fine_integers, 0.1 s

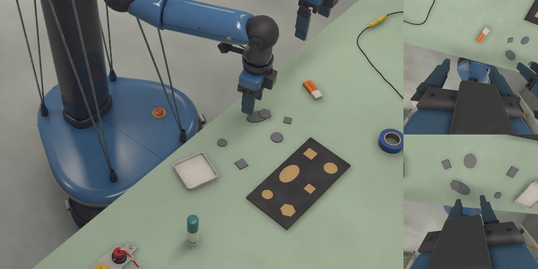R 572 -61 80, 0 -1 -100, 23 -97 0, 43. L 583 162 181, 0 0 -100, 0 -100 0, 94. Camera 1101 -971 1295, -36 49 -79, 79 62 2
57176,-6119,8038,31160,3600,-84,4276,58272,16232,18130,-31412,-17,3,9400

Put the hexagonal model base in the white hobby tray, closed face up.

58163,-2706,6000,31157,4152,77,4275,58276,16245,18113,-31418,-18,5,9400
